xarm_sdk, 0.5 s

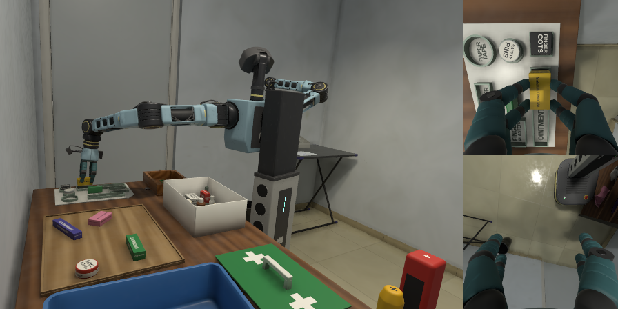R 263 -393 328, 0 0 -100, 0 100 0, 112, tips 19 -66 131, 19 66 131, -19 66 131, -19 -66 131. L 435 623 53, 3 12 -99, 96 -28 -1, 25, tips 18 19 130, 19 -22 131, -19 -21 131, -19 21 130. Base. Camera -815 1097 439, 66 -73 -19, -73 -68 8
right.set_servo_cartesian([263.4, -393.4, 328.2, 180.0, -0.1, -180.0])
right.set_gripper_position(850)
right.move_thumb(18.6, -65.8, 131.2)
right.move_index(18.6, 65.7, 131.2)
right.move_middle(-18.6, 65.7, 131.2)
right.move_ring(-18.6, -65.7, 131.2)
left.set_servo_cartesian([434.5, 623.0, 52.5, -179.4, -7.2, 73.6])
left.set_gripper_position(194)
left.move_thumb(18.2, 19.5, 130.5)
left.move_index(18.6, -22.2, 130.7)
left.move_middle(-18.6, -21.3, 130.7)
left.move_ring(-18.6, 20.5, 130.3)
base.move(0.0, 0.0, 0.0)

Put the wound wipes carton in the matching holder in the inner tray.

right.set_servo_cartesian([263.5, -393.4, 328.1, 180.0, -0.1, -180.0])
left.set_servo_cartesian([434.6, 623.9, 41.3, -178.9, -7.3, 73.3])
left.set_gripper_position(81)
left.move_thumb(18.2, 4.3, 125.3)
left.move_index(18.6, 2.8, 120.1)
left.move_middle(-18.6, 2.7, 120.3)
left.move_ring(-18.6, -2.3, 121.0)
base.move(-0.1, -0.1, 0.0)
